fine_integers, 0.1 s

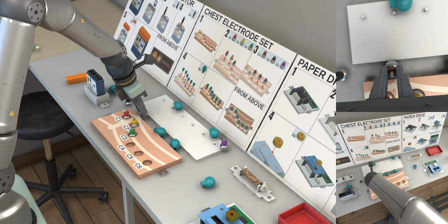R 531 196 876, 35 0 -94, -1 -100 0, 13. Camera -43 -967 1707, 42 73 -55, 86 -51 -2
53134,19573,87595,-30893,95,-5539,1346

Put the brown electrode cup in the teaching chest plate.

51603,18174,90476,-31065,-1,-4672,38
